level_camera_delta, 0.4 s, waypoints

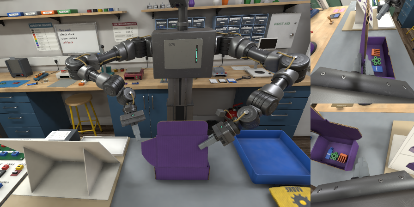R -103 520 643, 27 75 -61, -93 2 -38, 0. L 166 497 554, -83 56 -7, 11 28 95, 7. Base. Camera 673, -2 47 88, 100 5 0

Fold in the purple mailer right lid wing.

R499499499500500500500 L501500499500500500493 B500500500
